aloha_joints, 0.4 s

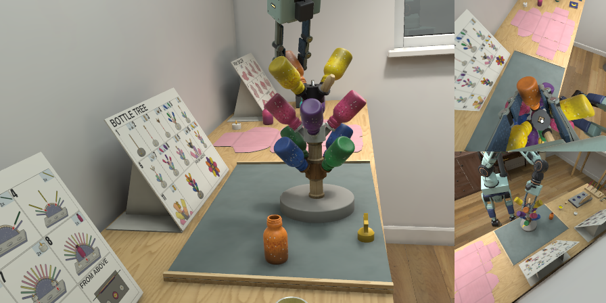R joints -61 35 -32 78 -10 71 71, 528 256 342, 26 -38 -89, -58 -80 17, 43. Torso joints 414. Base. Camera 58 1218 458, 55 -79 -28, -83 -55 -8
[-1.062, 0.606, -0.559, 1.366, -0.177, 1.241, 1.235, 0.31, 0.414, 0.000, 0.000, 0.000]

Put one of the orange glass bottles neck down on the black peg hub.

[-1.063, 0.604, -0.558, 1.365, -0.177, 1.244, 1.235, 0.43, 0.414, 0.000, 0.000, 0.000]
